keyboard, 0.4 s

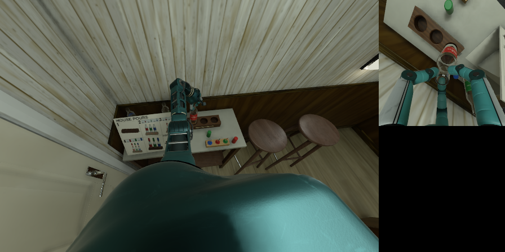R 32 665 569, 10 98 18, -96 14 -23, 20, tips 0 -16 151, 20 11 151, -14 8 151. Base. Camera 1715, 0 85 52, 100 0 0

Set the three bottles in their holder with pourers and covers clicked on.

> d2 f28 w1 e1 x15
